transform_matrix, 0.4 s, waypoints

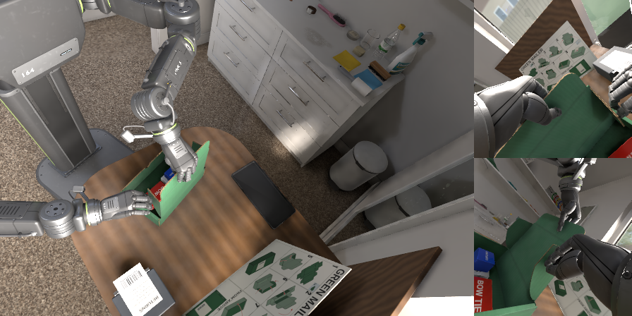R 572 -116 153, 44 58 -68, 41 54 73, 0, tips 12 36 103, 19 43 105, 4 42 105, -10 43 103, -23 44 92. L 618 -36 242, 15 -3 -99, -96 22 -15, 0, tips 13 -33 103, 17 -43 106, 6 -41 103, -10 -38 102, -23 -40 92. Base. Camera 787 -272 888, -11 51 -86, 81 54 22
right matrix: -0.797 0.411 0.443 0.572 0.604 0.542 0.584 -0.116 0.000 0.733 -0.680 0.153; gripper: 0.000; thumb: 0.012 0.036 0.103; index: 0.019 0.043 0.105; middle: 0.004 0.042 0.105; ring: -0.010 0.043 0.103; little: -0.023 0.044 0.092
left matrix: -0.219 -0.965 0.145 0.618 -0.976 0.216 -0.033 -0.036 0.000 -0.149 -0.989 0.242; gripper: 0.000; thumb: 0.013 -0.033 0.103; index: 0.017 -0.043 0.106; middle: 0.006 -0.041 0.103; ring: -0.010 -0.038 0.102; little: -0.023 -0.040 0.092
base: 0.000 0.000 0.000

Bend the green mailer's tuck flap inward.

right matrix: -0.874 0.330 0.358 0.563 0.487 0.590 0.644 -0.156 0.001 0.737 -0.676 0.153; thumb: 0.011 0.039 0.103; index: 0.018 0.040 0.105; middle: 0.003 0.041 0.104
left matrix: -0.219 -0.965 0.141 0.619 -0.976 0.217 -0.031 -0.036 0.000 -0.145 -0.989 0.236; gripper: 0.001; thumb: 0.015 -0.061 0.087; index: 0.016 -0.021 0.094; middle: 0.004 -0.034 0.099; ring: -0.010 -0.035 0.101
